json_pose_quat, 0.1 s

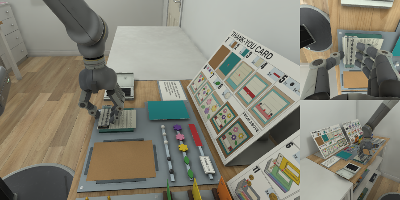R 453 -148 36, 3 -2 -100, 93 -37 4, 31, tips 0 -28 175, 30 26 177, 0 26 177, -30 26 177. Base. Camera 373 -653 436, 36 73 -57, 90 -43 2
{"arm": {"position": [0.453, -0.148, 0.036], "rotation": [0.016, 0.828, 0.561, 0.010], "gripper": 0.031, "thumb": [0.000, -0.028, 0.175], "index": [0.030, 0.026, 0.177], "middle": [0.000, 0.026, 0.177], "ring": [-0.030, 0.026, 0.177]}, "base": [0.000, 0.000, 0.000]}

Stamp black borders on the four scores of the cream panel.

{"arm": {"position": [0.453, -0.148, 0.032], "gripper": 0.016, "thumb": [0.000, -0.007, 0.167], "index": [0.030, 0.014, 0.174], "middle": [0.000, 0.014, 0.174], "ring": [-0.030, 0.014, 0.174]}}
